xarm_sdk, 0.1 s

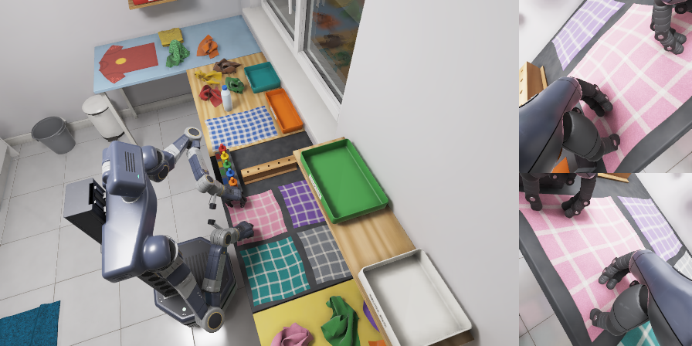R 377 -78 15, 1 1 -100, 86 51 2, 38, tips 16 21 124, 23 73 125, 6 74 125, -10 40 66, -22 39 60. L 384 90 15, 2 0 -100, -98 21 -2, 35, tips 15 -24 124, 24 -74 125, 6 -73 126, -10 -40 66, -22 -39 59. Base. Camera 361 -652 1338, 12 56 -82, 95 -29 -6
right.set_servo_cartesian([377.0, -78.0, 15.4, 179.1, 0.0, 120.6])
right.set_gripper_position(337)
right.move_thumb(15.5, 20.7, 124.0)
right.move_index(23.5, 73.5, 125.4)
right.move_middle(6.2, 74.0, 125.3)
right.move_ring(-9.8, 40.1, 66.1)
right.move_little(-21.6, 38.9, 59.9)
left.set_servo_cartesian([383.8, 89.6, 15.3, -179.0, 0.2, -101.9])
left.set_gripper_position(309)
left.move_thumb(14.9, -23.5, 124.0)
left.move_index(24.0, -73.7, 125.5)
left.move_middle(6.1, -73.3, 125.5)
left.move_ring(-9.9, -40.1, 66.1)
left.move_little(-21.7, -39.3, 59.3)
base.move(0.0, 0.0, 0.0)

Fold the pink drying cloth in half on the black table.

right.set_servo_cartesian([376.8, -78.2, 15.2, 178.9, 0.2, 120.6])
right.set_gripper_position(356)
right.move_thumb(14.4, 18.9, 125.0)
right.move_index(23.3, 73.4, 125.4)
right.move_middle(6.2, 74.0, 125.4)
right.move_ring(-9.8, 40.1, 66.2)
right.move_little(-21.4, 38.9, 60.0)
left.set_servo_cartesian([383.2, 89.7, 14.5, -179.1, 0.2, -102.0])
left.set_gripper_position(369)
left.move_thumb(14.9, -16.8, 125.0)
left.move_index(24.0, -73.9, 125.5)
left.move_middle(6.1, -73.5, 125.6)
left.move_ring(-9.9, -40.2, 65.6)
left.move_little(-21.5, -39.4, 59.4)
base.move(0.1, -0.1, 0.0)
